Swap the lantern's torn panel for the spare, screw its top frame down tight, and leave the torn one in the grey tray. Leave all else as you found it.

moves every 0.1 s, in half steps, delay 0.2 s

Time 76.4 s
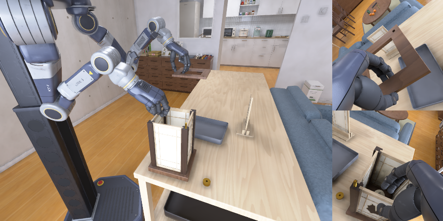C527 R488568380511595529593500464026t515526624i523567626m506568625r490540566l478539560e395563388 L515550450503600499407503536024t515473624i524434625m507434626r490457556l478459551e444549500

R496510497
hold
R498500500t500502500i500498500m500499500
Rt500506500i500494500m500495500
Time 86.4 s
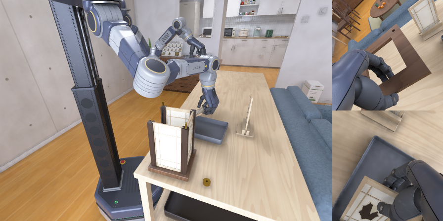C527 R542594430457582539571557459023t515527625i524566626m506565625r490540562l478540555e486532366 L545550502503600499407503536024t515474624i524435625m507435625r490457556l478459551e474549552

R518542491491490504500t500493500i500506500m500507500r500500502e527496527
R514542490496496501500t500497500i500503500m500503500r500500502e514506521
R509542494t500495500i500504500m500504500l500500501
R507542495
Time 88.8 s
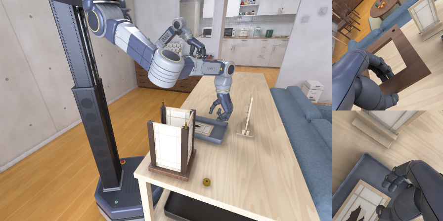C527 R557596423456585528575552460032t515523624i523570625m506570625r490540566l479539559e496527373 L545550502503600499407503536024t515474624i524435625m507435625r490457556l478459551e474549552

R528376505501500474500t500505499m500497499r500500499e506452481
R531378506501500474500t501510498i500495499m500495499r500500497l500500498e508454487
R540388505499502473500t500502500i500499500m500499500r500501500l500501500e511456494
R568422506499502471500t500496501i500501500m500501501r500500501l500500501e522468512
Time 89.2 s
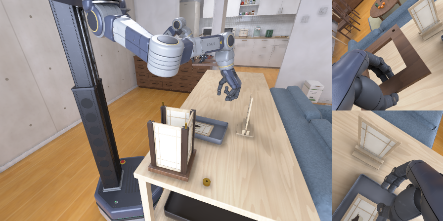C527 R564570424474592528584536459025t515528624i523567625m506567625r490540565l479539559e496517367 L545550502503600499407503536024t515474624i524435625m507435625r490457556l478459551e474549552

R596462510500502467500e529486528
R604504511500500467500e528510536
R598530510500500467500t500499500e524522537
R578540508499502471500
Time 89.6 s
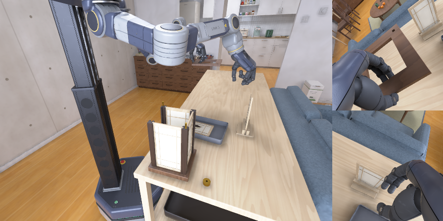C527 R582556425496596528589516458026t515527624i523567625m506567625r490540566l479539560e500510368 L545550502503600499407503536024t515474624i524435625m507435625r490457556l478459551e474549552

R552536505500502478500
R524524502 Lt504475492i499509498m498515493
hold
R498502500
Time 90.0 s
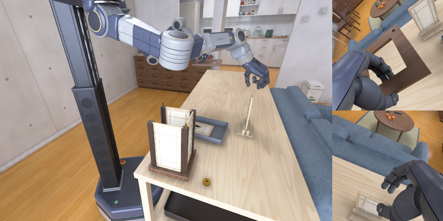C527 R598563427512595528590501457026t515526624i523568625m506568625r490540566l479539560e504515375 L545550502503600499407503536024t515474624i524435625m507435625r490457556l478459551e474549552

hold
R498504502 Lt501475492i499511496
R498516502
R496530501
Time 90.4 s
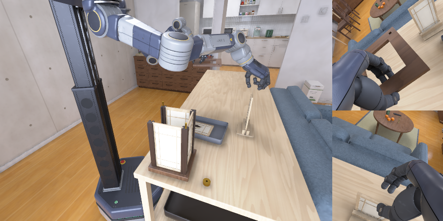C527 R598564427513595528590500457026t515526624i523568625m506568625r490540566l479539560e504516375 L545550502503600499407503536024t517474624i524434625m505435625r490457556l478459551e474549552

R496538501
R496540501 Lt500475492m500514494
R496538501500502498500e499514508
R496532501
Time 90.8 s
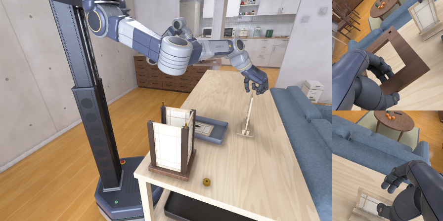C527 R598571427513595528590500457026t515526624i523568625m506568625r490540566l479539560e503519376 L545550502503600499407503536024t517474624i524434625m505435625r490457556l478459551e474549552

R496518499
hold
R498500500
Rt500504500i500497500m500496500 Lt499475492
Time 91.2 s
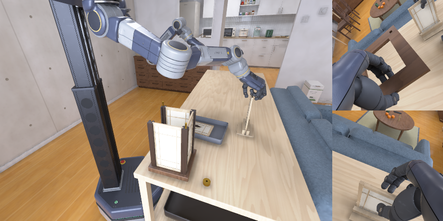C527 R598577427514595528590500457026t515526624i523568625m506568625r490540566l479539560e502521377 L545550502503600499407503536024t516474624i524434625m505435625r490457556l478459551e474549552

R498498502t500505500i500496500m500495500
Ri500496500m500495500
Rt500504500i500496500m500495500
Rt500504500i500496500m500495500
Rt500504500i500496500m500495500
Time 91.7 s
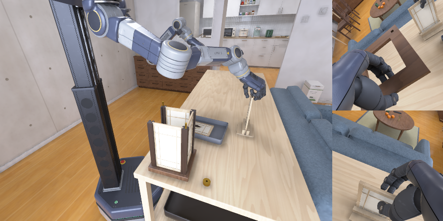C527 R598577427514595528590500456018t515530624i524564625m506563625r490540566l479539560e503522377 L545550502503600499407503536024t515474624i524434625m505435625r490457556l478459551e474549552

Rt500504500i500495500m500495500
Rt500504500i500495500m500495500
Rt500504500i500495500m500495500
Rt499500500i500495500m500499500
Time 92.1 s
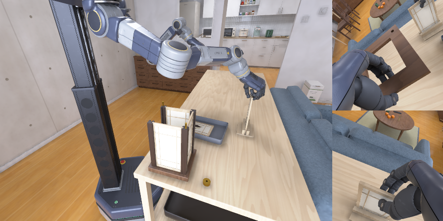C527 R598577427514595528590500456008t515535624i524559625m506557626r490540566l479539560e503522377 L545550502503600499407503536024t515474624i524434625m505435625r490457556l478459551e474549552

Rt500499500i500495500
Rt500505498i500499499m500497498
Rt501513496i499497498m500494497r500500498l500500498
Rt502519494i498495497m500491496r500500497l501500497
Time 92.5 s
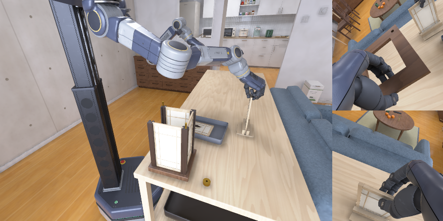C527 R598577427514595528590500456005t515535625i524554626m506555626r490540566l479539560e503521377 L545550502503600499407503536024t515474624i524434625m505435625r490457556l478459551e474549552

R498496502t502518494i498493497
R496488501m499490496r500500497l501501497
R496476501r500500497
R498466500m498490495l500500498
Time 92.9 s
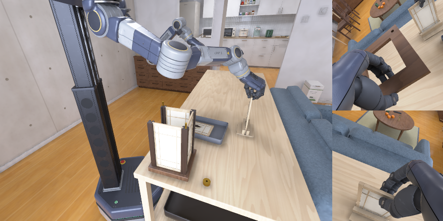C527 R598577427514595528590500456001t515538624i523554625m507554626r490540563l479539557e503521377 L545550502503600499407503536024t515474624i524434625m505435625r490457556l478459551e474549552

R498460500r500500497l500500498
R498456500
R496458501m500491495r500501497l500501498e509476498
R498470502
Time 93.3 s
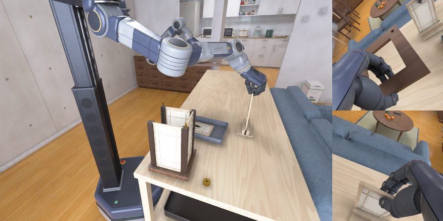C527 R598570427514595528590500456001t515538624i523554625m505554626r490540560l479540555e503519376 L545550502503600499407503536024t515474624i524434625m505435625r490457556l478459551e474549552

hold
Rr499501499l500501498
hold
R494494501
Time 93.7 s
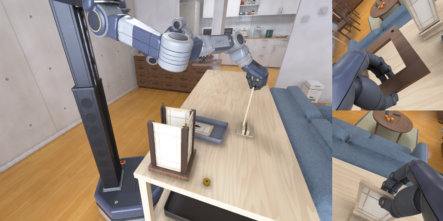C527 R598565427514595528590500456001t516538624i523554625m506553625r490541558l479541553e504516375 L545550502503600499407503536024t515474624i524434625m505435625r490457556l478459551e474549552

R484468501498498500500r500501499
R471436501
R459414503500496500500e493464474
R455402504500496500500e491456472
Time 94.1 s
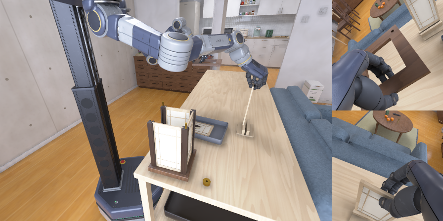C527 R597562427514595528590499457001t516538624i523554625m506553625r490542557l478541551e503515374 L545550502503600499407503536024t515474624i524434625m505435625r490457556l478459551e474549552

R453396503500496500500e492456476
R453396503500496500500e492452478
R452396505500494500500e493452482
R450398505e494450487
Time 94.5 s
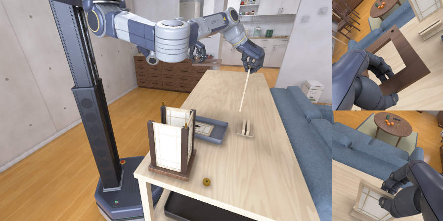C527 R588542428514595528591499459001t516538624i523554625m506553625r490542556l478541551e501507368 L545550502503600499407503536024t515474624i524434625m505435625r490457556l478459551e474549552

R442404506500496502500e492450486
R430412505500494500500
R413432506498494500500
R399454506500494500500e470478474
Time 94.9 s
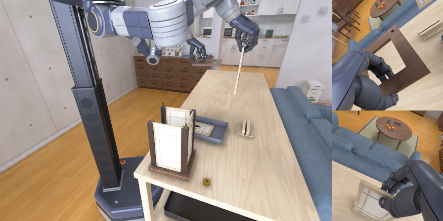C527 R577521428513595528592498462001t516538624i523554625m506553625r490542556l478541551e499496364 L545550502503600499407503536024t515474624i524434625m505435625r490457556l478459551e475549552

R389478506500494500500e465488471
R385494507e466498473
R387502508500496502500e470506476
R387506508500494502500e469506478
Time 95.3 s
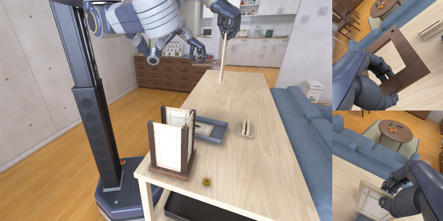C527 R557510429513595528594497466001t516538624i523554625m506553625r490542556l478541551e492491358 L545550502503600499407503536024t514474624i524434625m505435625r490457556l478459551e475549552

R389508508500494502500t500516494r500501500e473504483
R393510509500496502500e477500483
R409510508500496500500e468476484
R432508506e468468484
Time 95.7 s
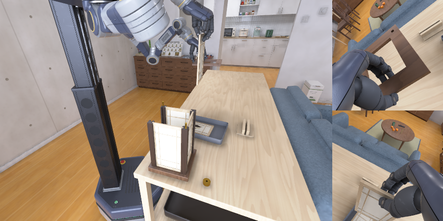C527 R533511430513595528595497469001t516538624i523554625m506553625r490542556l478541551e485492353 L545550502503600499407503536024t514474624i524434625m505435625r490457556l478459551e474549552

R461504503500498502500
hold
R498500502
hold
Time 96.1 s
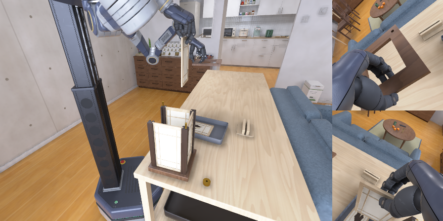C527 R518513431513595528595496470001t515538624i523554625m506553625r490543556l478541551e479488350 L545550502503600499407503536024t514474624i524434625m505435625r490457556l478459551e474548552

hold
hold
R493498503
hold
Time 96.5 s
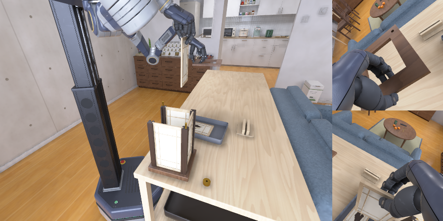C527 R518513431512595528596497471001t515538624i523554625m506553625r490543556l478541551e479488350 L545550502503600499407503536024t514474624i524434625m505435625r490457556l478459551e474549552

hold
hold
B498498500
B493490500
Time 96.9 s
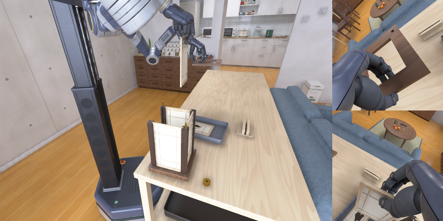C527 R518513431512595528596497471001t515538624i523554625m506553625r490543556l478541551e480487350 L545550502503600499407503536024t514474624i524434625m505435625r490457556l478459551e474549552

B485479500
B478468500
B471460500
B467454499
